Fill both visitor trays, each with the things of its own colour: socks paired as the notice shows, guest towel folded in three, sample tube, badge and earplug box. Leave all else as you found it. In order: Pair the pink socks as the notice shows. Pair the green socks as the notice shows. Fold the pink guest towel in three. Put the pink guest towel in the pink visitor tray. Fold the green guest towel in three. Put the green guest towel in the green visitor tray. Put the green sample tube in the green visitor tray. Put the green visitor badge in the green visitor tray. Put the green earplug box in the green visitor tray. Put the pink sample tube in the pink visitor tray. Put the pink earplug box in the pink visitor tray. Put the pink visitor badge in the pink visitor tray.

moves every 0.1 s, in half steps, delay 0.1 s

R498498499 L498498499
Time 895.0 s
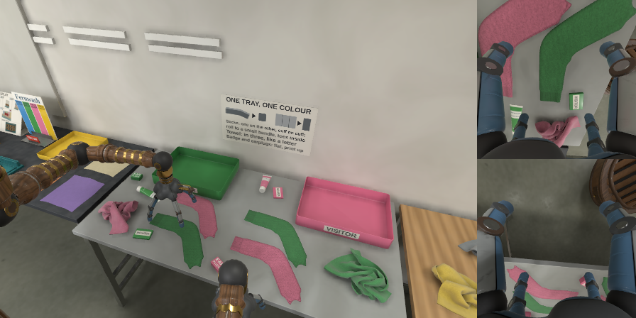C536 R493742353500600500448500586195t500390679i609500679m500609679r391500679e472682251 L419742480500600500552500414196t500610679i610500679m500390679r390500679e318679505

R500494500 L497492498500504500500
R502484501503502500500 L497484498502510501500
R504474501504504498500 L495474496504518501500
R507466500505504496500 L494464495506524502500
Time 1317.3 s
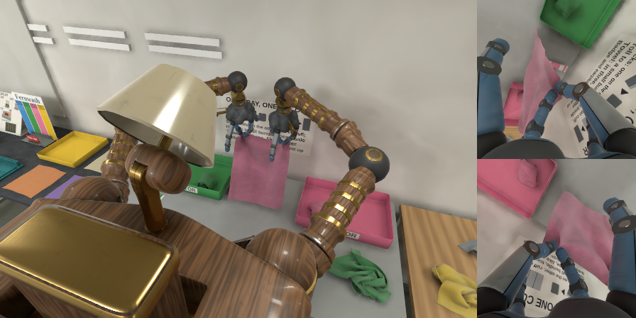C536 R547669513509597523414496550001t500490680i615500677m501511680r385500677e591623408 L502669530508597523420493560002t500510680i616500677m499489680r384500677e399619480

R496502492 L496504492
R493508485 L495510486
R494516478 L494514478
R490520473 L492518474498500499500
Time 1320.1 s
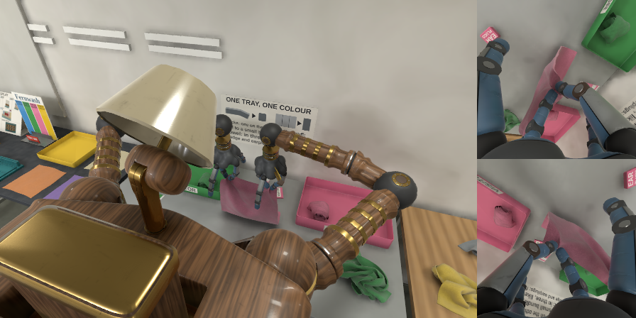C536 R530697468506599515414497551001t500490680i615500677m501510680r385500677e607635393 L485697484505599515421495561002t500510680i616500677m499489680r384500677e377629479

R487518463497500500500 L487518463497500500500
R487518463497500500500e502506497 L487518463497500500500e494508501
R486518465497500500500e502506497 L486518465496500502500e494504501
R486518465496500502500e505510496 L486518465
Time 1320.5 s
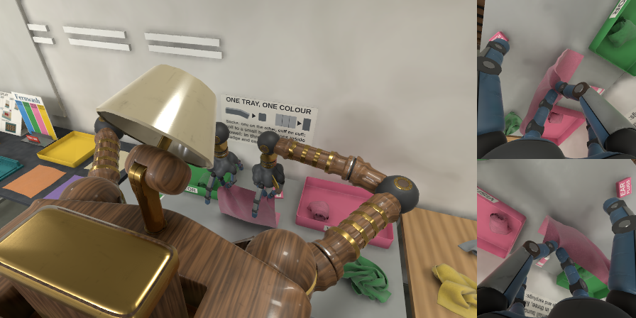C536 R527701460505599513414498551001t500490680i615500677m501510680r385500677e608637391 L483702477505599513421496561002t500510680i616500677m499489680r384500677e375631479

R487520466496500502500 L487520466496500502500
R489522467 L489522467
R487524466497500500500 L489524467497500500500
R487526466496500502500 L489526467497500500500
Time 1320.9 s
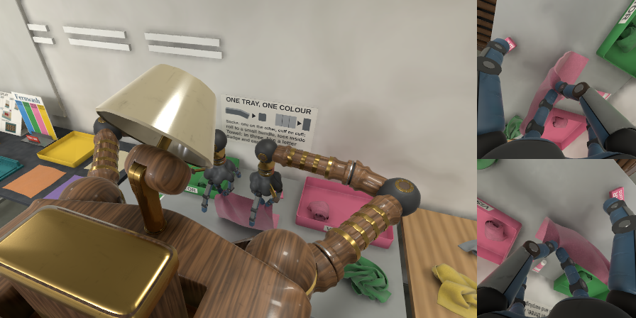C536 R524706453504599511414498551001t500490680i615500677m501510680r385500677e610639390 L480706470504599511421497561002t500510680i616500677m499489680r384500677e374633479

R489526470496500502500 L489526470496500502500
R488528472 L489528470
R490530473497500500500 L490530473497500500500
R490530473496500502500 L490530476497500500500e499516502
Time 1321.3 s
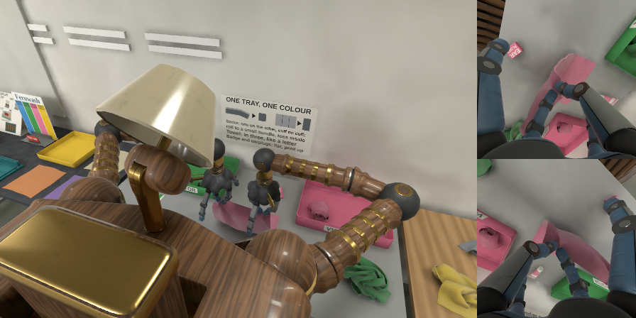C536 R522713446503600509414498551001t500490680i615500677m501510680r385500677e610643390 L477713463503600509421497561002t500510680i616500677m499489680r384500677e374637480

R490532476 L490532476497500500500e499514502
R492534477497500500500 L492532477497500500500
R494534478497500500500e499514502 L492534477496500502500
R492534480497500500500e498514503 L492534480
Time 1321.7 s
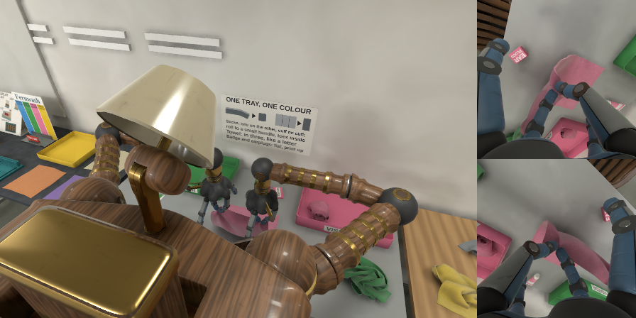C536 R520720441502600507414499551001t500490680i615500677m501510680r385500677e611648390 L475720458503600507421498561002t500510680i616500677m499489680r384500677e373640480

R492532480497500500500 L492534480497500500500
R492534480496498502500 L492534480497500500500
R491536479 L492534480497500500500
R492534480497500500500 L492534480497502500500
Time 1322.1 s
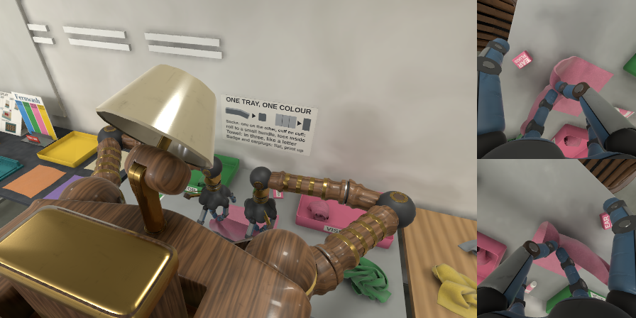C536 R518728437502600504414499551001t500490680i615500677m501510680r385500677e611652390 L474728454502600504421499561002t500510680i616500677m499489680r384500677e374646480

R492534480 L491534479496500502500
R492534480497500500500 L492534480
R492534480496500502500 L494534478497500500500
R492534480 L494534478e503518502
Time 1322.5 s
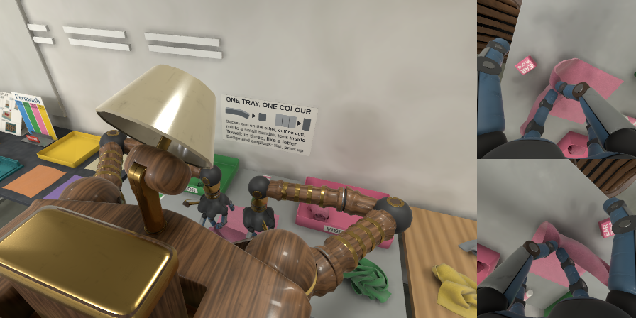C536 R517736433501600502414500551001t500490680i615500677m501510680r385500677e611657390 L472736450501600502421499561002t500510680i616500677m499489680r384500677e374651481

R492530480e498520499 L493530483499500502500e505516504
R495524484499500502500e498512499 L493524485499500502500e502518501
R497518488 L494518488497500500500
R497512490 L496512492
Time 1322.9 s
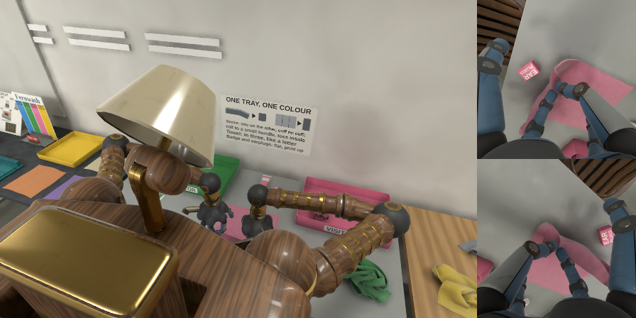C536 R515743429500600501414500551001t500490680i615500677m501510680r385500677e610662390 L471743446500600501421500561002t500510680i616500677m499489680r384500677e375655481

R496506495 L499506494
hold
hold
hold
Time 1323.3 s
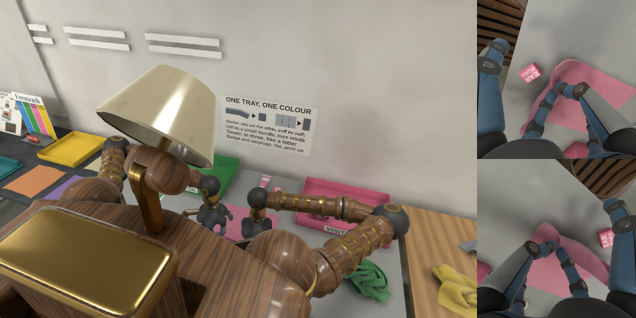C536 R515745428500600500414500551001t500490680i615500677m501510680r385500677e610663390 L470745445500600500421500561002t500510680i616500677m499489680r384500677e375657481

L498498499
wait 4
R502500504498500499500 L502500504
R505500511 L505500511
R507500517 L504500518500498500500
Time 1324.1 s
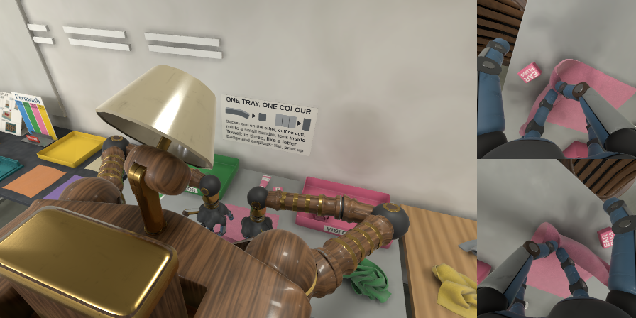C536 R515745429500600500414500551001t500490680i615500677m501510680r385500677e610663390 L471745446500600500421500561002t500510680i616500677m499489680r384500677e374657481

R508502523499498502500 L506500522
R510502527 L508502526499498502500
R512502528498498499500 L510502527
R511502530498498499500 L508502526497498500500
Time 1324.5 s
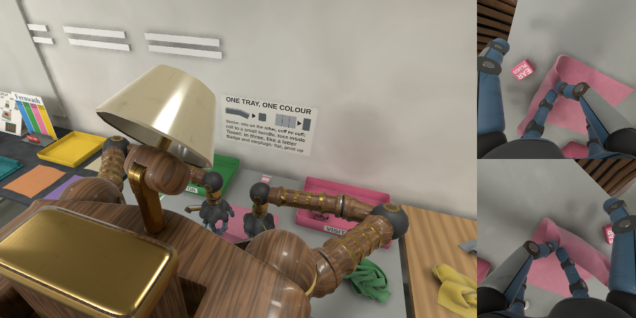C536 R517746435500600498413500550001t500490680i615500677m501510680r385500677e610663390 L473746451499600499420500560002t500510680i616500677m499489680r384500677e375657481

R509502529499498502500 L507504527
R509504529 L509506529e504502501
R511506530499500502500 L508506526499498502500e510500503
R512508528497500500500 L508508526e510504503
